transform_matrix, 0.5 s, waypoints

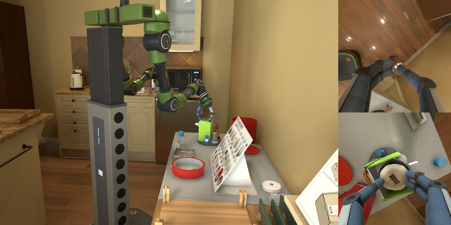R 526 -219 168, 0 0 -100, -18 98 0, 44, tips 0 -31 145, 12 31 146, -12 30 147. L 679 387 243, 22 -2 -97, 97 -11 22, 9, tips 0 13 146, 12 -12 146, -12 -12 146. Base. Camera -973 -1413 656, 68 70 -23, 72 -69 1
right matrix: -0.984 -0.180 -0.002 0.526 -0.180 0.984 -0.003 -0.219 0.002 -0.003 -1.000 0.168; gripper: 0.044; thumb: 0.000 -0.031 0.145; index: 0.012 0.031 0.146; middle: -0.012 0.030 0.147
left matrix: 0.117 0.968 0.221 0.679 0.993 -0.115 -0.025 0.387 0.001 0.223 -0.975 0.243; gripper: 0.009; thumb: 0.000 0.013 0.146; index: 0.012 -0.012 0.146; middle: -0.012 -0.012 0.146
base: 0.000 0.000 0.000

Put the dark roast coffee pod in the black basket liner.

right matrix: -0.984 -0.179 -0.001 0.527 -0.179 0.984 -0.003 -0.219 0.001 -0.003 -1.000 0.162; gripper: 0.030; thumb: 0.000 -0.024 0.144; index: 0.012 0.027 0.146; middle: -0.012 0.024 0.146
left matrix: 0.109 0.969 0.221 0.681 0.994 -0.106 -0.023 0.390 0.001 0.222 -0.975 0.243; gripper: 0.010; thumb: 0.000 0.016 0.146; index: 0.012 -0.014 0.146; middle: -0.012 -0.015 0.146
base: 0.000 0.000 0.001
